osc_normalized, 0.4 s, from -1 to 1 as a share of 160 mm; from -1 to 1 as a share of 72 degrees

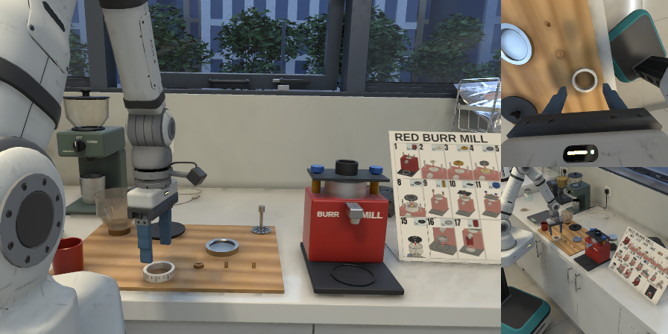R 246 345 865, 1 0 -100, -57 -82 0, 69. Base. Camera 154 -308 1158, 39 90 -21, 92 -39 2

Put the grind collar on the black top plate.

[0.011, -0.012, -0.180, 0.000, 0.000, 0.000, -0.26, 0.000, 0.000, 0.000]
